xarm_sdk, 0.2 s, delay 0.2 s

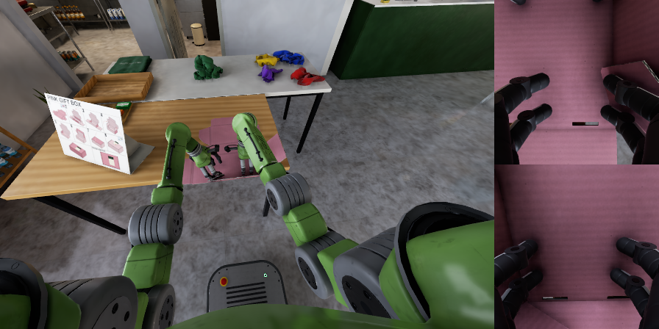R 586 -62 817, 0 -1 -100, 100 3 0, 79, tips 18 -46 147, 18 48 147, -18 45 146, -18 -46 147. L 563 79 836, 2 -39 -92, -100 2 -3, 53, tips 19 34 146, 18 -35 146, -18 -35 146, -18 35 147. Base. Camera 102 -9 1470, 59 -7 -80, -12 -99 0
right.set_servo_cartesian([586.0, -61.8, 817.4, 179.9, 0.3, 91.4])
right.set_gripper_position(529)
right.move_thumb(18.4, -46.4, 146.6)
right.move_index(18.4, 48.1, 146.5)
right.move_middle(-18.4, 44.9, 146.4)
right.move_ring(-18.4, -46.3, 146.5)
left.set_servo_cartesian([562.8, 79.4, 835.8, -177.9, -23.1, -92.0])
left.set_gripper_position(360)
left.move_thumb(19.0, 34.0, 146.1)
left.move_index(18.4, -35.4, 146.5)
left.move_middle(-18.4, -34.8, 146.3)
left.move_ring(-18.4, 35.3, 146.6)
base.move(0.0, 0.0, 0.0)

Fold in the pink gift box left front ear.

right.set_servo_cartesian([583.2, -62.5, 802.1, 180.1, 0.1, 91.3])
right.set_gripper_position(561)
right.move_thumb(18.4, -45.8, 146.8)
right.move_index(18.4, 53.2, 147.1)
right.move_middle(-18.4, 45.4, 146.4)
right.move_ring(-18.4, -44.8, 148.4)
left.set_servo_cartesian([583.4, 104.1, 834.6, -179.1, -26.2, -90.2])
left.set_gripper_position(375)
left.move_thumb(18.1, 35.9, 146.5)
left.move_index(18.4, -35.8, 146.5)
left.move_middle(-18.4, -35.2, 146.4)
left.move_ring(-18.4, 35.6, 146.7)
base.move(-0.1, 0.0, 0.0)
